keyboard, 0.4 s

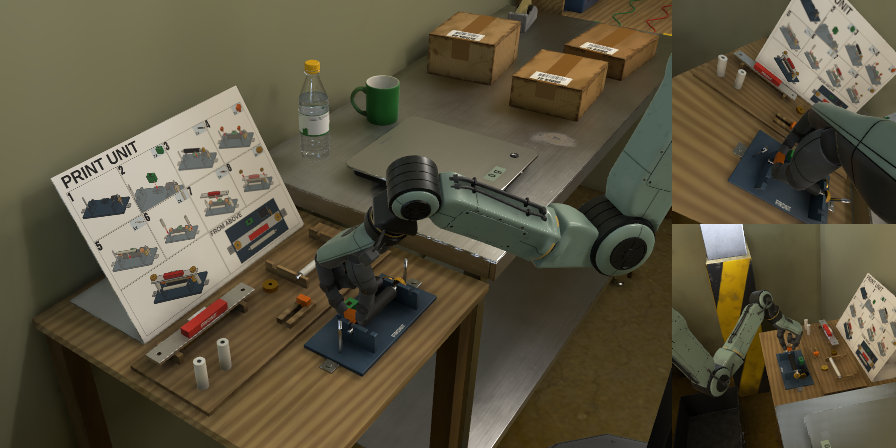R 11 778 921, 11 99 -8, -78 13 61, 7, tips 20 38 148, 21 74 150, 8 54 76, -13 52 68. Base. Camera 813, -1 56 83, 100 2 0

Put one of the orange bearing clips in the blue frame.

> f1 s1 x7
